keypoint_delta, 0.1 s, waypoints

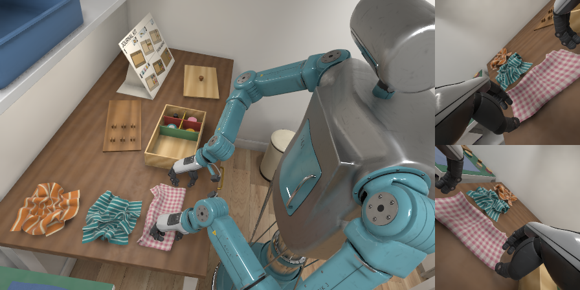R -11 791 594, 0 100 0, -99 0 10, 30, tips 15 24 124, 21 69 125, 4 69 125. L -34 791 393, 0 100 0, 99 0 -10, 29, tips 15 -25 124, 21 -69 125, 4 -69 125. Base. Camera 853, 10 70 71, 99 -14 0

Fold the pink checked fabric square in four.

R501524501504501499495500500t500500500i500500499m500500500 L501525498506500502497500503t500500500i500501500m500500500
